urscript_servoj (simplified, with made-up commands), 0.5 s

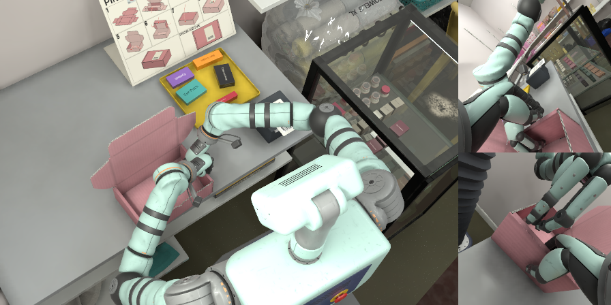R joints 66 31 -70 76 118 -64 -38, 468 1 880, 0 2 -100, -17 99 2, 3, tips 12 33 102, 14 49 104, 5 50 101. L joints 31 24 -33 114 72 -79 11, 412 -6 947, 10 -24 -97, -38 89 -26, 0, tips 11 -38 103, 18 -41 105, 2 -39 104. Torso joints 301. Base. Camera -184 380 2340, 39 -30 -87, -50 -86 7
right: servoj([1.1496, 0.5457, -1.2273, 1.3266, 2.0658, -1.1087, -0.6682])
right: rq_move(245)
right: set_thumb([0.012, 0.033, 0.102])
right: set_index([0.014, 0.049, 0.104])
right: set_middle([0.005, 0.050, 0.101])
left: servoj([0.5390, 0.4151, -0.5764, 1.9927, 1.2614, -1.3812, 0.1863])
left: rq_move(255)
left: set_thumb([0.011, -0.038, 0.103])
left: set_index([0.018, -0.041, 0.105])
left: set_middle([0.002, -0.039, 0.104])
set_torso([0.301])
set_base([0.000, 0.000, 0.0000])

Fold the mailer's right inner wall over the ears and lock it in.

right: servoj([1.1470, 0.5427, -1.2252, 1.3177, 2.0688, -1.1095, -0.6762])
right: rq_move(255)
right: set_thumb([0.018, 0.059, 0.087])
right: set_index([0.016, 0.032, 0.097])
right: set_middle([0.004, 0.040, 0.096])
left: servoj([0.5015, 0.4033, -0.5914, 1.9454, 1.2278, -1.3186, 0.1093])
left: set_thumb([0.013, -0.044, 0.099])
left: set_index([0.018, -0.036, 0.102])
left: set_middle([0.003, -0.038, 0.104])
set_base([0.000, 0.000, 0.0001])
